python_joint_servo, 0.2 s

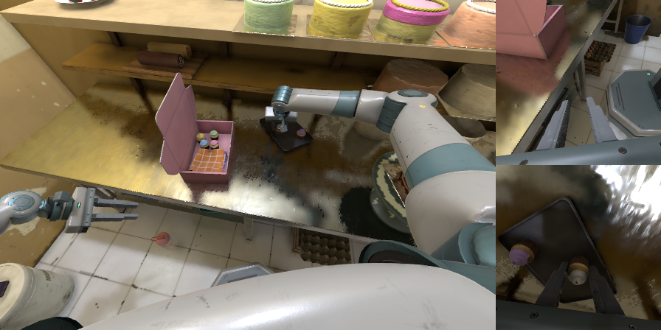R joints 74 38 -93 87 52 -73 76, 744 -296 43, 37 -19 -91, 33 94 -6, 41. L joints 32 78 -63 109 -61 45 -80, 445 335 38, 10 -70 -70, -99 -14 0, 33. Torso joints 767. Base. Head -12 54. Camera 127 -13 662, 57 -12 -81, -20 -98 0
right.servo_j([1.291, 0.668, -1.616, 1.525, 0.908, -1.277, 1.333])
right.gripper.move(0.041)
left.servo_j([0.561, 1.363, -1.096, 1.901, -1.064, 0.778, -1.392])
left.gripper.move(0.033)
torso.move(0.767)
base.move(0.000, 0.000, 0.000)
head.move(-0.201, 0.948)

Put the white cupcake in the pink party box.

right.servo_j([1.304, 0.680, -1.612, 1.581, 0.910, -1.307, 1.344])
